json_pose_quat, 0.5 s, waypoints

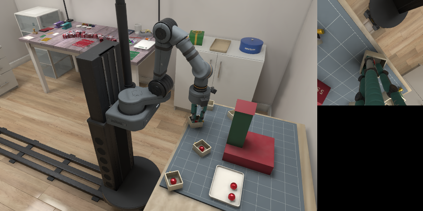R 391 81 42, 0 1 -100, -100 -9 0, 33. Base. Camera 561 -795 804, -32 73 -61, 92 40 0
{"arm": {"position": [0.391, 0.081, 0.042], "rotation": [0.004, -0.739, 0.673, 0.002], "gripper": 0.033}, "base": [0.000, 0.000, 0.000]}

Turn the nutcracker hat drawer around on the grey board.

{"arm": {"position": [0.392, 0.085, 0.042], "rotation": [0.002, -0.966, 0.259, -0.002]}}
